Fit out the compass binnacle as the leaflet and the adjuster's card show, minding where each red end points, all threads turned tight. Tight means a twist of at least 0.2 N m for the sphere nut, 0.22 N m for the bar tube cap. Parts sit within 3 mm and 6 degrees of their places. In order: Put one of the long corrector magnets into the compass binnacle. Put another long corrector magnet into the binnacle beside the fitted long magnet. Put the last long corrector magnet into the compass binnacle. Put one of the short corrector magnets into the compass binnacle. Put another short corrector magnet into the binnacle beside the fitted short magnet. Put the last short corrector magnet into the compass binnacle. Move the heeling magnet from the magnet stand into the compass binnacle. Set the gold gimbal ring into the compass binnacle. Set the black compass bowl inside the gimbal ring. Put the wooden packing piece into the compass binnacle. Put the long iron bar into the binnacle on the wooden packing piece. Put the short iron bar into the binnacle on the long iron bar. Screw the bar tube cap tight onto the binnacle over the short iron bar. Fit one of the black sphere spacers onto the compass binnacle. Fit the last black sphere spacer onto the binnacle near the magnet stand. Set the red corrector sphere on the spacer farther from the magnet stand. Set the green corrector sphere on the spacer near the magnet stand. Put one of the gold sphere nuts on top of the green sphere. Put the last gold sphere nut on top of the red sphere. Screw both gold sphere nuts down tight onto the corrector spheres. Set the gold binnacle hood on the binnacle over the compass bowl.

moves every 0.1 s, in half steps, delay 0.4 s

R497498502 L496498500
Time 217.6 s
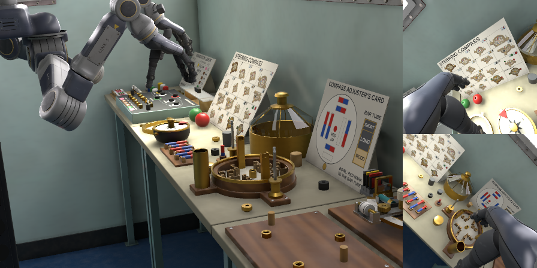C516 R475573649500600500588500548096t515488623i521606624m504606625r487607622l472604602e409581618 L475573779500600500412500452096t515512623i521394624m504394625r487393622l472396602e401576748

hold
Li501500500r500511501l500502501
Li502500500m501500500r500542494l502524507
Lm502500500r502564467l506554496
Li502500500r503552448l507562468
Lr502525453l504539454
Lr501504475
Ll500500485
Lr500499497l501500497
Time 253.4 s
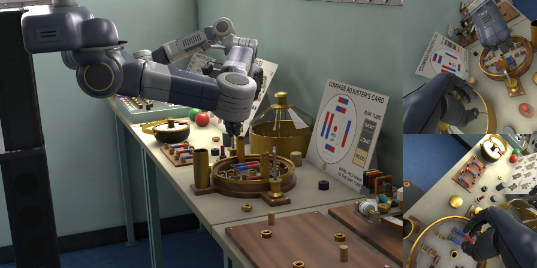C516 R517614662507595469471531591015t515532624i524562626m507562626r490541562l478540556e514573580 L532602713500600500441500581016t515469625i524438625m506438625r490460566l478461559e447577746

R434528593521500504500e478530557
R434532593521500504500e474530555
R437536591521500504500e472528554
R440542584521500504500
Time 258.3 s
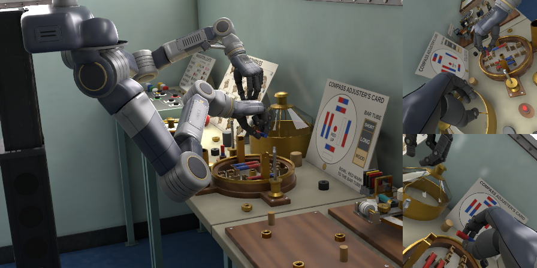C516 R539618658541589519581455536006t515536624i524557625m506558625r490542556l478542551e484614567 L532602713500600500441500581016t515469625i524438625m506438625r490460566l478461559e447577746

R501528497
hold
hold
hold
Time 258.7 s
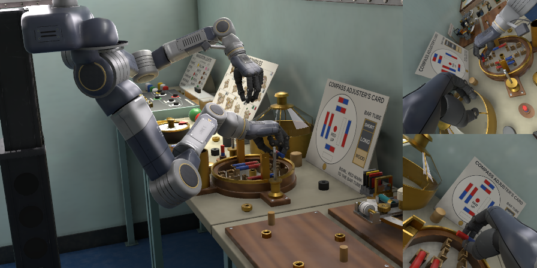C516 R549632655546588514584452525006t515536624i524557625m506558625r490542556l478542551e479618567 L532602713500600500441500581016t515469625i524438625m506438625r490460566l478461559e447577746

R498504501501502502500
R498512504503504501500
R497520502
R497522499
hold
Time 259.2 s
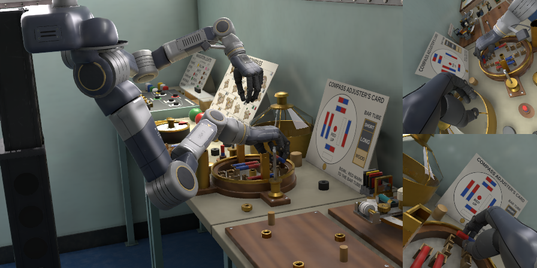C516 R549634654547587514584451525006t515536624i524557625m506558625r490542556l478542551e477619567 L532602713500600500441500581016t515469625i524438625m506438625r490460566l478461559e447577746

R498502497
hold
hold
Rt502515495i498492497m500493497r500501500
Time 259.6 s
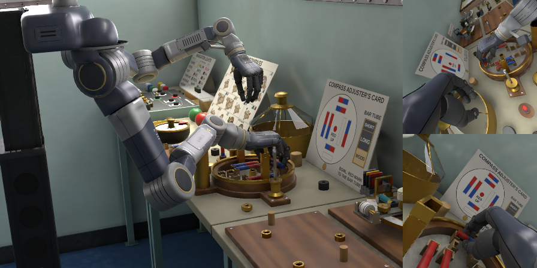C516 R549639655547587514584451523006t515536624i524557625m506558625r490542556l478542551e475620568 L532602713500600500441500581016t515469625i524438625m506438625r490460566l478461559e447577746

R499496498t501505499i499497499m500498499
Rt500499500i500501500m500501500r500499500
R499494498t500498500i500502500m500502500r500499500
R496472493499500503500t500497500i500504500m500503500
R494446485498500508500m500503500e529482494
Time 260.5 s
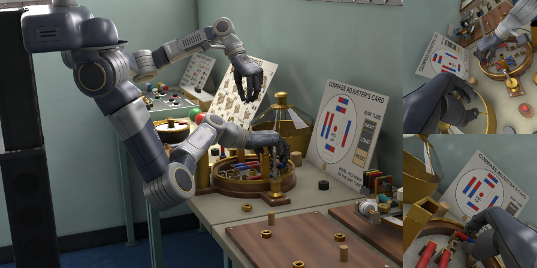C516 R549636654546588514585452523011t514533625i524559625m506560626r490542556l478542551e476620568 L532602713500600500441500581016t515469625i524438625m506438625r490460566l478461559e447577746

R478424448488498535500l501498504
R479432452489498532500r500500504l501499503
R484444461492498526500r500500502
R488460472495500519500r500500502
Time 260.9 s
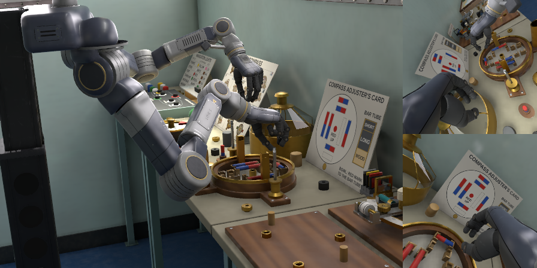C516 R546622647531595509591467525015t514532625i524562625m506562626r490541559l478541552e486612565 L532602713500600500441500581016t515469625i524438625m506438625r490460566l478461559e447577746

R494480485497500511500l500500502
R497494495498500504500
Rr500500501
hold
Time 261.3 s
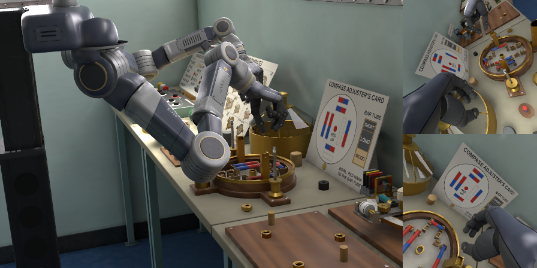C516 R541606636507600502596493528015t514531625i524562625m506562626r490540564l479539557e497602565 L532602712500600500441500581016t515469625i524438625m506438625r490460566l478461559e447577746

hold
hold
hold
R501500497
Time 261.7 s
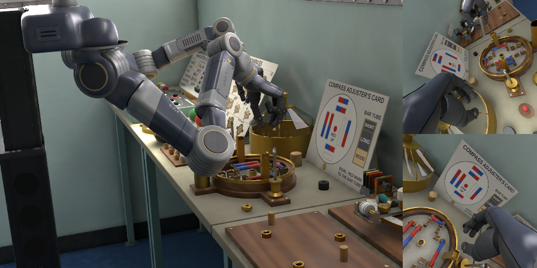C516 R539602633500600500596500529015t514531625i524562625m506562626r490540566l478539559e499600566 L532602712500600500441500581016t515469625i524438625m506438625r490460566l478461559e447577746

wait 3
B500502500
B500507500
B500515500
B500523500
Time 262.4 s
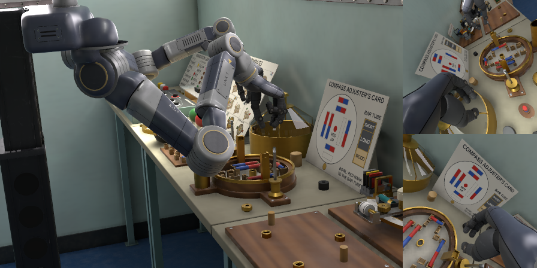C516 R540603633500600500596500528015t514531625i524562625m506562626r490540566l478539559e499600566 L532602712500600500441500581016t515469625i524438625m506438625r490460566l478461559e447577746

B500531500
B500538500
B500544501
B500550501
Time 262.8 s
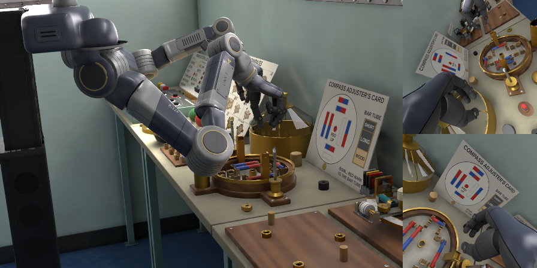C516 R539603634500600500596500528015t514531625i524562625m506562626r490540566l478539559e498600569 L531602714500600500441500581016t515469625i524438625m506438625r490460566l478461559e446577749

B501555500
B501558500
R497500502 B500561500
B500564501
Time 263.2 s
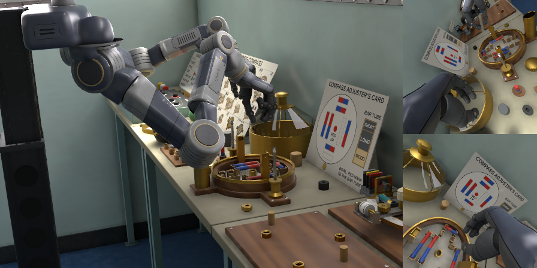C516 R534603652500600500596500528015t514531625i524562625m506562626r490540566l478539559e494600585 L526602731500600500441500580016t515469625i524438625m506438625r490460566l478461559e442577764

B500566501
B500567500
B500566500
B501565500
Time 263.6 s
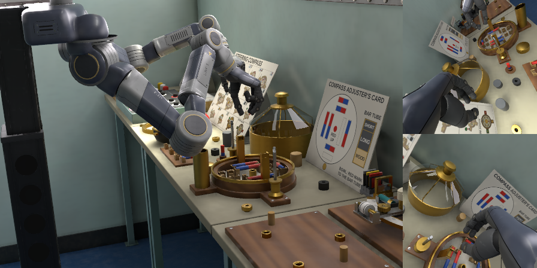C516 R527603677500600500596500529015t514531625i524562625m506562626r490540566l478539559e487600609 L519602756500600500441500580016t515469625i524438625m506438625r490460566l478461559e435577789

B501562501
B500559501
B500555500
B500550500
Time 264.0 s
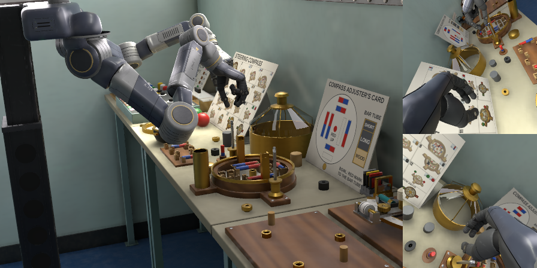C516 R519603705500600500596500529015t514531625i524562625m506562626r490540566l478539559e478600638 L511602785500600500441500580016t515469625i524438625m506438625r490460566l478461559e426577818

B500544500
B500538501
B501531500
B500524500
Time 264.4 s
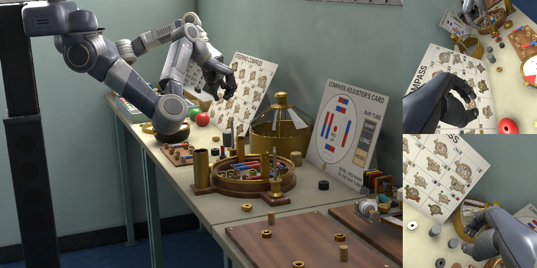C516 R512603729500600500596500529015t514531625i524562625m506562626r490540566l478539559e471600663 L504602808500600500440500580016t515469625i524438625m506438625r490460566l478461559e419577843

B500517500
B500509500
hold
hold
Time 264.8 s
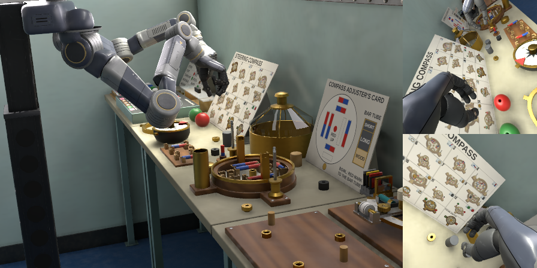C516 R506603748500600500596500529015t514531625i524562625m506562626r490540566l478539559e466600680 L498602828500600499440501580016t515469625i524438625m506438625r490460566l478461559e414577860

R488506488502484499500
R473514486501464497500
R460520480501450497500
R454524474502440496500
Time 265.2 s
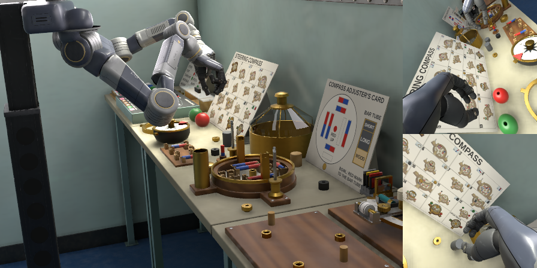C516 R505603753500600500596500529015t514531625i524562625m506562626r490540566l478539559e465600685 L497602832500600499440501580016t515469625i524438625m506438625r490460566l478461559e413577865

R453528472502434496500
R455528471503434498500e436530459
R455528471503434498500e442524465
R455530471503434498500
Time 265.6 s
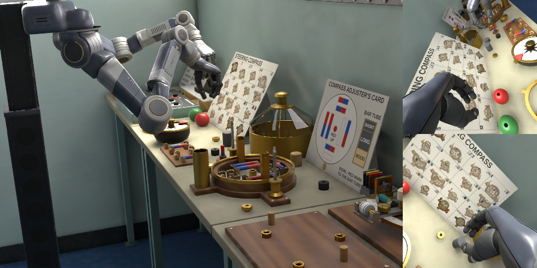C516 R501606749501600500586499550015t514531625i524562625m506562626r490540566l478539559e459605678 L497602832500600500440500580016t515469625i524438625m506438625r490460566l478461559e412577864

R455532471504434500500
R455534471504434500500
R456542473504436500500
R459550473504440500500
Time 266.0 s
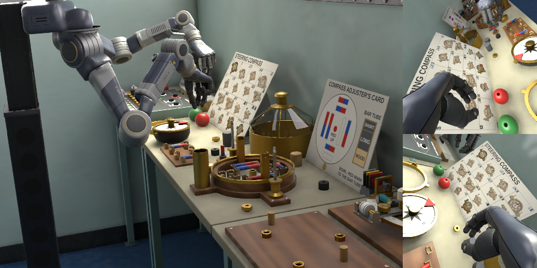C516 R491612743503600504551495586015t514531625i524562625m506562626r490540566l478539559e444612670 L497602832500600500440500580016t515469625i524438625m506438625r490460566l478461559e412577865

R463558477503446501500
R470562481502456499500e480508498
R481558488500472500500e481508500
R491548493500488500500
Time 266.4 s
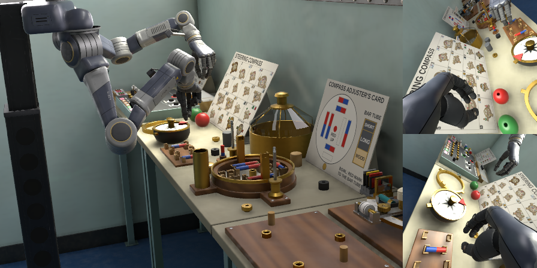C516 R481620738500600509504491600015t514531625i524562625m506562626r490540566l478539559e435616667 L497602832500600500440500580016t515469625i524438625m506438625r490460566l478461559e413577865

R496526498500496500500
hold
hold
hold
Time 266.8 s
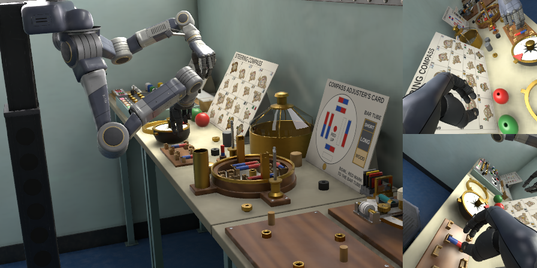C516 R475633734497599510472489595015t514531625i524562625m506562626r490540566l478539559e429618668 L497602832500600500440500580016t515469625i524438625m506438625r490460566l478461559e413577865

hold
hold
R498498501
hold
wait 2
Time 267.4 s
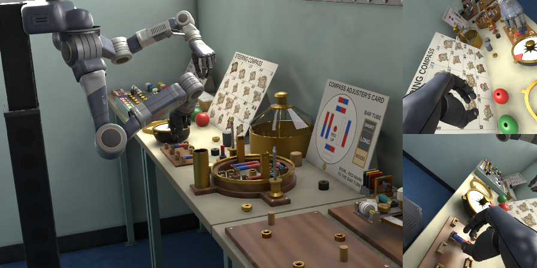C516 R474637733497599510470489595015t514531625i524562625m506562626r490540566l478539559e427619669 L497602832500600500440500580016t515469625i524438625m506438625r490460566l478461559e413577865

R497510499
R497520502
R497528502
R497528499
R499518498
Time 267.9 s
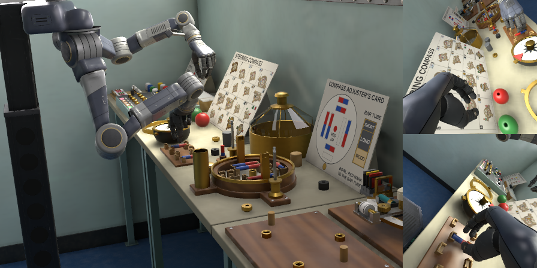C516 R474637734497599510470489595015t514531625i524562625m506562626r490540566l478539559e428619669 L497602832500600500440500580016t515469625i524438625m506438625r490460566l478461559e413577865

hold
hold
hold
Rt501506500i500495500m500494500
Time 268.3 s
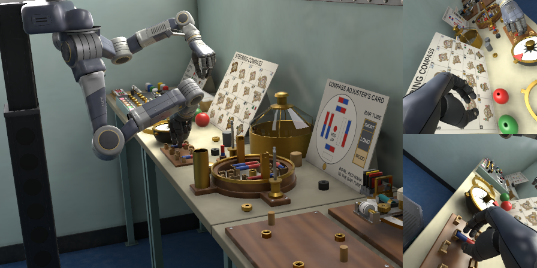C516 R474642734497599510470489595015t514531625i524562625m506562626r490540566l478539559e425621670 L497602832500600500440500580016t515469625i524438625m506438625r490460566l478461559e413577865

R497500499
Rt500506500i500494500m500494500
Rt500502499i499498499m500498499
Rt501510496i499496498m500495497r500500499l500501499
R499496498t502517493i498493497m500492495r500500497l501501498
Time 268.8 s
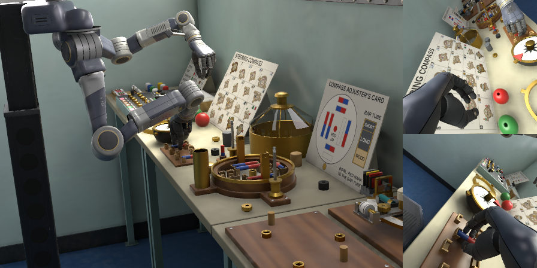C516 R474643734497599510470489595011t515534625i524560626m506560626r490540566l478539559e425621671 L497602832500600500440500580016t515469625i524438625m506438625r490460566l478461559e413577865

R499470491500504500500t502521492i498490497m499489495l501501497
R500440481500508500500i498490497r500500497
R506428455503520501500i498490496r500500497l501500498
R511430428507534500500m500490495r500500497l500500498e480492474
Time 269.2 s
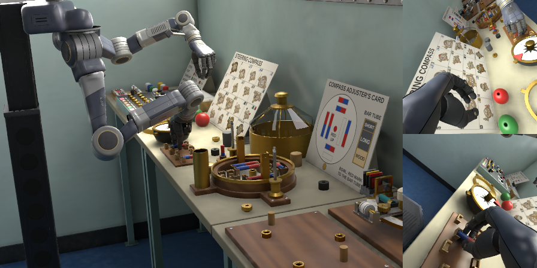C516 R474643734497599510470490595008t515536624i524558625m506558626r490540566l478539559e424621671 L497602832500600500440500580016t515469625i524438625m506438625r490460566l478461559e413577865

R518442413507542500500r500500497l500500498e469492472
R526454406507544500500e469484463
R534462408509544499500r500501497l500501498e471484463
R539468409509544499500e480488474
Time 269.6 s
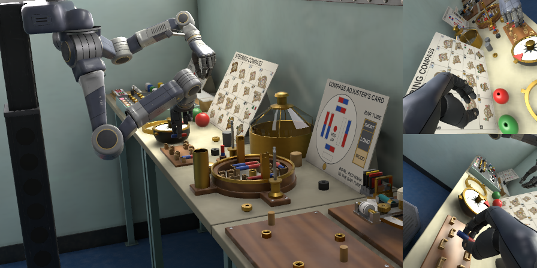C516 R476631727498599512482488598006t515536624i523558625m505557626r490540562l479540556e425620668 L497602832500600500440500580016t515469625i524438625m506438625r490460566l478461559e413577865

R546472412507546500500e487490482
R551474414506546499500i499491497r500501498l500501498e495490487
R558476417507544496500e505494492
R562478419507544496500
